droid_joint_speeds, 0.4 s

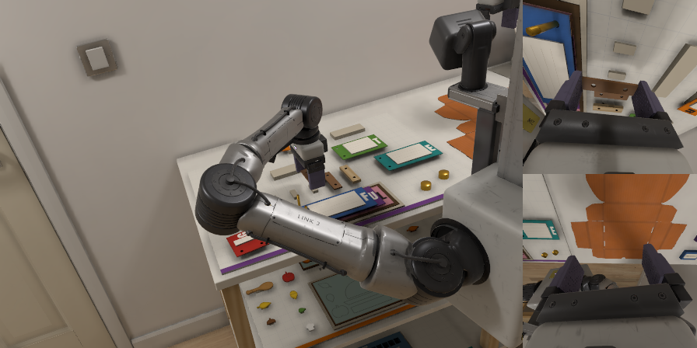R joints 164 49 -133 89 -48 111 -150, 402 -373 273, 0 0 -100, 0 -100 0, 94. L joints 126 47 -107 114 117 -90 -38, 440 207 66, 0 0 -100, 98 -21 0, 79. Torso joints 87. Base. Camera -381 684 684, 78 -33 -53, -48 -86 -16

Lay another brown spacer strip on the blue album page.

[0.00, -0.01, 0.00, -0.02, 0.00, 0.01, -0.01, 0.00, 0.29, 0.47, 0.05, 0.33, 0.16, -0.28, -0.04, 0.26, -0.005, 0.000, 0.000, 0.000]
